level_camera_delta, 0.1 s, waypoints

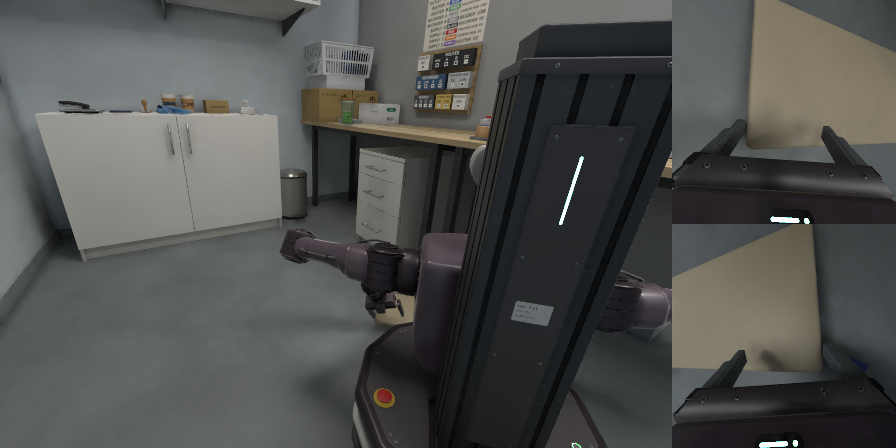R 679 791 880, -19 87 46, 92 32 -23, 110. L 231 792 1004, 40 87 29, 91 -33 -27, 110. Base. Camera 868, 1 37 93, 100 -2 0

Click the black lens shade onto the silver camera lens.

R498500501500500501499 L503500500500500499500 B499501499
